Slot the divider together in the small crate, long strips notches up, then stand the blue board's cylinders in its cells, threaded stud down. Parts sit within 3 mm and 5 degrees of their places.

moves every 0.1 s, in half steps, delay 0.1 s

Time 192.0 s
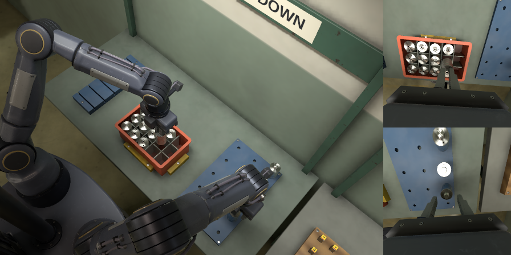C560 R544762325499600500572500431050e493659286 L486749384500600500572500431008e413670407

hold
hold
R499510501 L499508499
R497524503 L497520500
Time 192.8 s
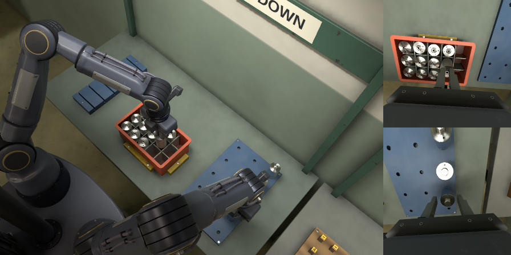C560 R544773326500600500572500431050e498661290 L486757385500600500572500431008e416672408

R497516500 L497544500
R497504500 L499540501
R497498500500500500500 L497528500
L499516499
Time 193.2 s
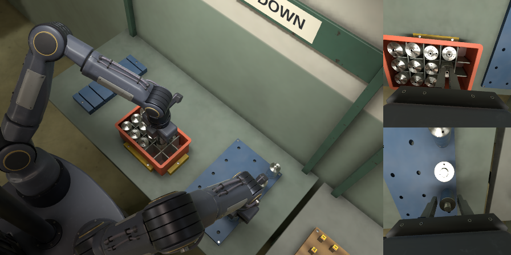C560 R544775326500600500572500431050e499662291 L486766385500600500572500431008e419676410

R497498500
hold
hold
R497498500500500500460 L497500500499500499510
R497498500500500500460 L497500500499500499505
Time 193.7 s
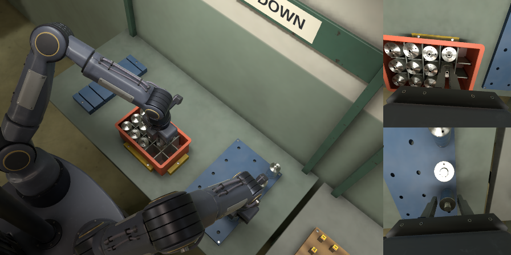C560 R544775326500600500572500431050e499662291 L486767385500600501572500431008e419676410

R497498500500500500460
hold
hold
R499498499500500500461
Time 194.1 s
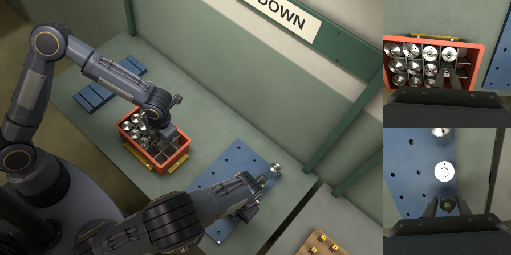C560 R544775326500600500572500431035e499662291 L486767385500600500572500431013e419676410

hold
hold
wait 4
R497484500 L497488500
R497468500503500503500 L499472499499500499500
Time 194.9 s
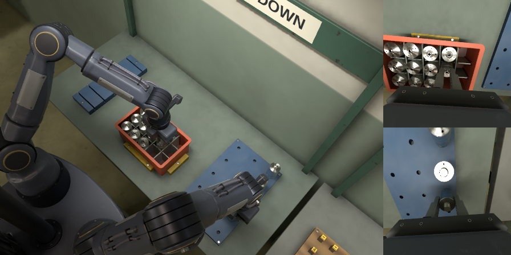C560 R544775326500600500572500431035e499662291 L486767385500600500572500431013e418676410

R494444503512500510500 L500456497490500490500
R491428505519500520500 L500450497482500481507
R490414510523500525500 L499460501475500474500
R487412512526500528500 L498472504472500471500
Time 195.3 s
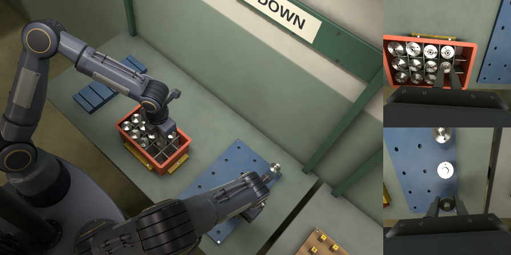C560 R543764327490599509571513431035e495660285 L486758384509599492571488431013e409673413

R475426523528500529500 L498480507472500471500
R464448537528500529500 L497482506472500471500e437518541
R452470551528500529500 L496484507472500471500
R446482559528500529500 L494482508472500471500
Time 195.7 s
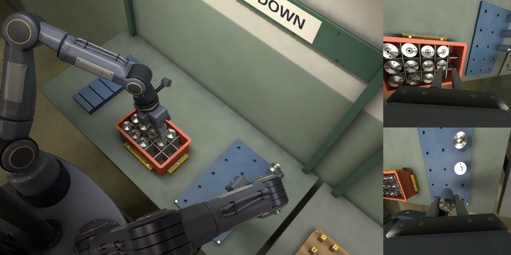C560 R539751331473593526567537436035e494660282 L486755385526593475567464435020e399674418

R442486564528500529500 L496480507472500471500
R442486561526500528500 L497482506472500471500
R440484562528500529500 L496482507472500471500
R443482562528500529500 L494480508472502471500
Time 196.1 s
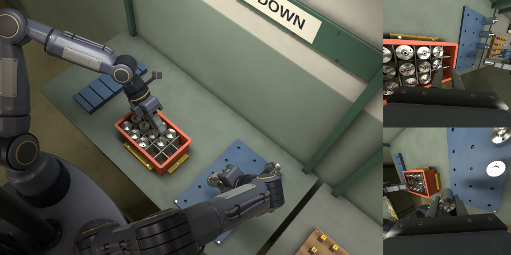C560 R528748344456579543557561445035e497661283 L486751387544579458557439445020e387681426

R445482561529500528500 L494480508472502471500
R443484559528500529500 L496478507470500471500e451590550
R443484559528500529500 L496478507471500472500e455598546
R445482561528500529500 L493478510472500471500
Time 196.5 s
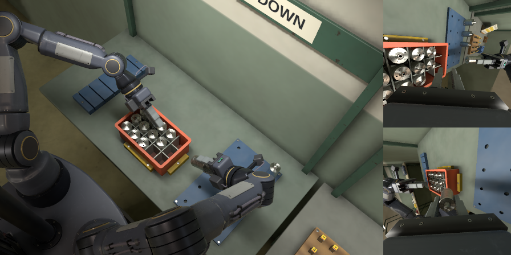C560 R517745357442559556542581459035e501664285 L485747389558559444542419459020e376695436

R445482561528500529500 L493476510474500470500
R445480558528500529500 L493476510471500470500
R446482557528500529500 L493478510472500471500
R449482557528500529500 L493478510472500471500
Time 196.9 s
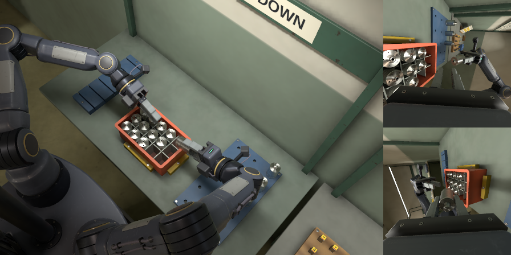C560 R504741371431530566522595479035e509670289 L484742392569530434521405479020e366722443

R451482553526500528500 L493478510474500472500
R456482547525500523500 L493480510477500475500
R467486535518500516500 L493484507482500481500
R478492521511500512500 L496490501489500488500
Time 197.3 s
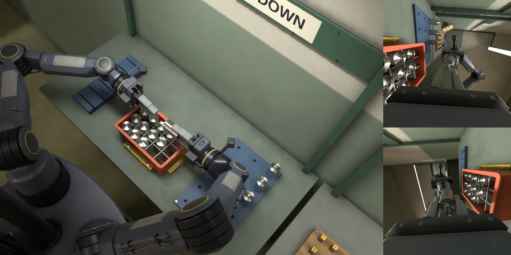C560 R495738382428505569504600497035e517677294 L483738394572505431503400496020e362741443

R488496508 L497494500
L499496499499500499500
hold
hold
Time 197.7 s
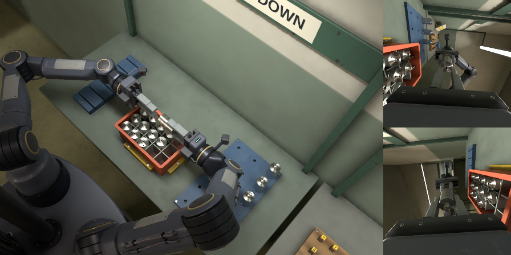C560 R493737384428500569500600500035e518678295 L482737394572500431500400500020e362743443

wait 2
R500498497 L500500497
R500498497501500501500
L500500497
L500500497
hold
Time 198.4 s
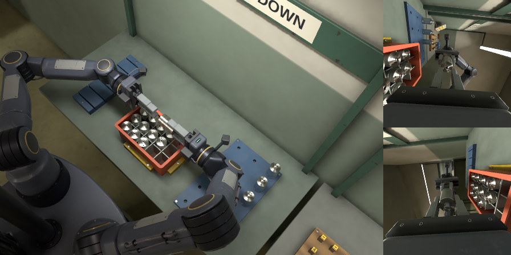C560 R493737384428500569500600500035e518678295 L483737394572500431500400500020e363744443

hold
L507498490
L516498482
L520498478
L517500481
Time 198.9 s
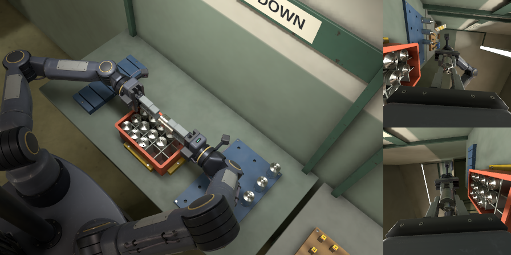C560 R493737384428500569500600500035e518678295 L486737391572500431500400500020e366743443

L510500485
L507500490
L503498494
hold
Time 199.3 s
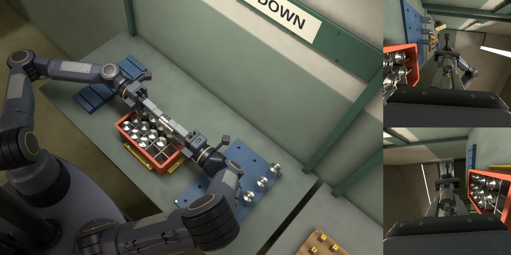C560 R494737384428500569500600500035e518678294 L487737390572500431500400500020e368743444

L499498496500502500479
hold
hold
hold
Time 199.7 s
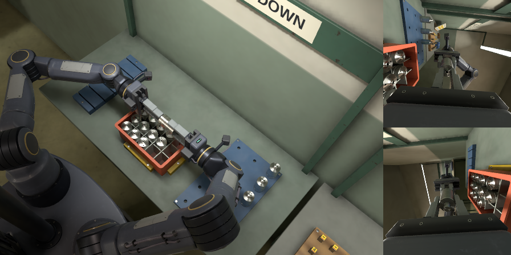C560 R494737384428500569500600500035e518678294 L487737390572500430500400500009e368743444

hold
R497498500 L502498496500500500500
hold
hold
L499498496
hold
hold
R496498501500500500515
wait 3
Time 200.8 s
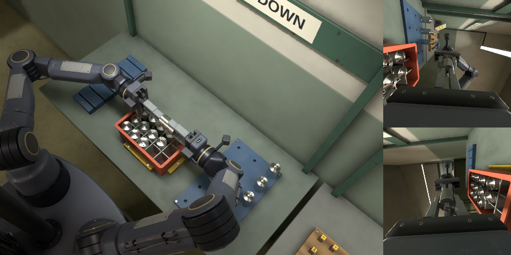C560 R494737384428500569500600500035e518678294 L487737390572500431500400500008e368743444

hold
hold
R504500493 L493498504
R515500483 L486498511501500501500
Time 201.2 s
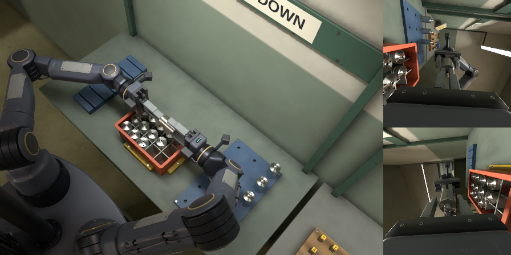C560 R493737384428500569500600500050e518678295 L488737389572500430500400500008e369743444

R529502470496502493500 L481500509507500507500
R543508459489500486500 L487504498515500516500
R553516455481500480500 L493506487522500523500
R552522459477500475500 L498506483526500525500
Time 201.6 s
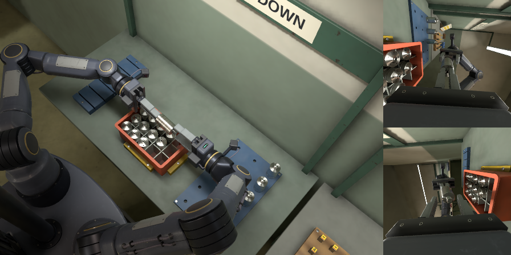C560 R502739377428511569508599493050e515675291 L485738390571514431510401490008e366730444

R548524463474500472500 L496508482528500526500e516386488
R545524466472500471500 L495508483526500528500e517388481
R548524466471500470500 L495508483526500528500e523388472
R548524466472500471500 L495506483526500528500e528390465
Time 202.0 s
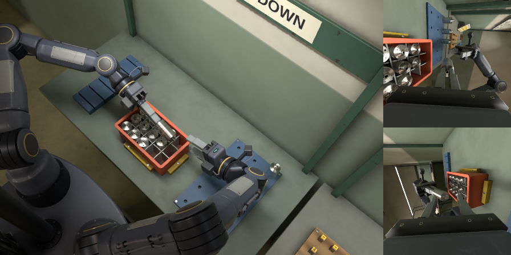C560 R512744370433538564527593474050e510670289 L484740387566541436529409472008e370706440

R549524464471500470500 L493506484528500529500e531394457
R548522463472500471500 L493508484526500528500
R549522462471500470500 L493506484528500529500
R549522462472500471500 L493506487528500526500
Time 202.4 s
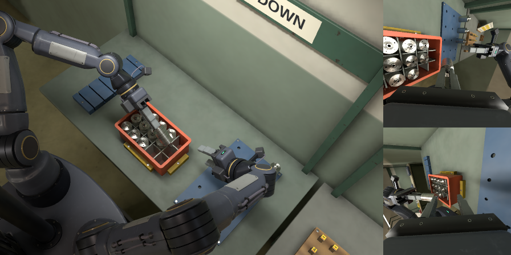C560 R521749363442560556543580458050e507668289 L483742384556562445545421457008e375690433

R550522463472500471500 L493504487528500526500
R550522463471500470500 L490504487526500528500
R550520463471500470500 L490502487528500529500
R550518463473500468500 L490502487528500529500
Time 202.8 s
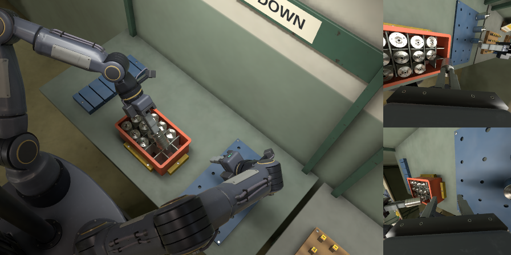C560 R533754354459583539559556443050e503665291 L482744381539583461560445442008e385673419

R551518460472500471500 L490502487529500528500
R549518462472500471500 L490504487528500526500
R549518462472500471500 L490502487526500528500e553488474
R552516462472500471500 L489502488526500528500e556494477
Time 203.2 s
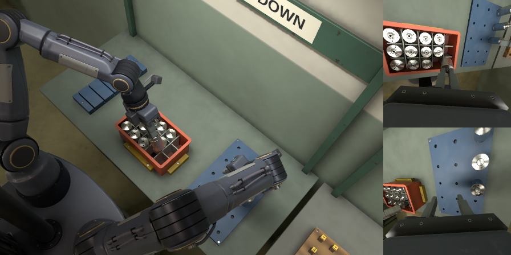C560 R543757347475594524568534435050e502664292 L480744379524594477568467434008e392668413

R552516462472500471500 L490504490526500528500
R546514464474500472500 L490508490525500526500
R538510470478500477500 L492512491519500520500
R525506479485500484500 L493518496512500513500
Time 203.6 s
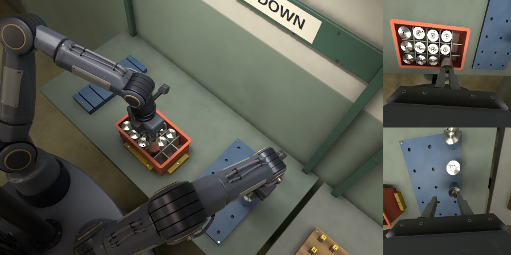C560 R554761339496600504572506431050e501664297 L479746377504600497572495431008e406667407

R513502488493500490500 L494518500507500507500
R503500494497500494500
R499498499
hold
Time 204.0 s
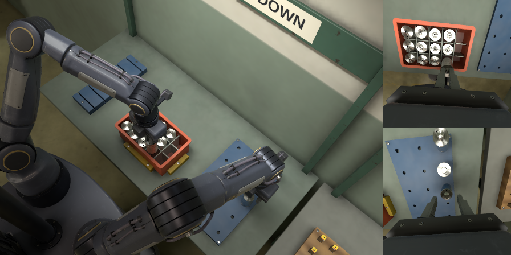C560 R556762338501600500572500431050e500663298 L479749377500600500572500430008e409668406

hold
hold
hold
R496498501 L496496501
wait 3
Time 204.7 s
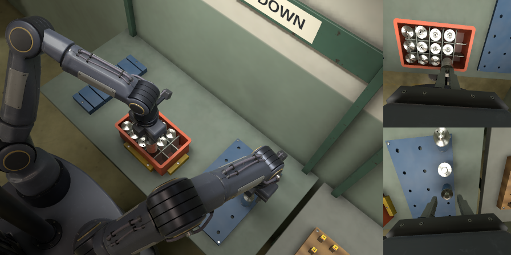C560 R556762338501600500572500431050e500663298 L478749377500600500572500430008e409668406

R497512500 L497508497
R497526500499500501500 L496520498
R497544500 L497532500501500501500
R499552501 L497538500
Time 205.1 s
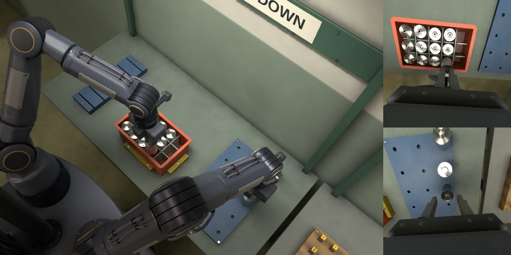C560 R556767338500600500572500431050e502665300 L478753377500600500572500430008e410669407

R497550500 L499544499
R499536499 L497546500
R499518499 L497544500e517518512
R497504500 L497540500e517518512
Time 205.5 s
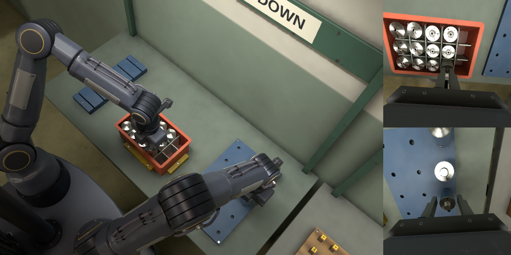C560 R556775338500600500572500431050e505667302 L478761377499600500572501430008e413670407

L497530500e514514509
L499516499
L497506497
hold
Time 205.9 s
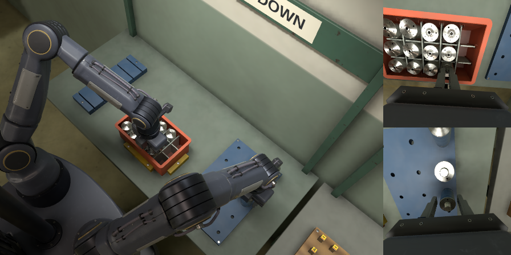C560 R556775338500600500572500431050e506668302 L478767377500600500572501430008e416673409

hold
R499498499500500500460 L497502500499500499510
R499498499500500500460 L497500500499500499505
R497498500500500500460
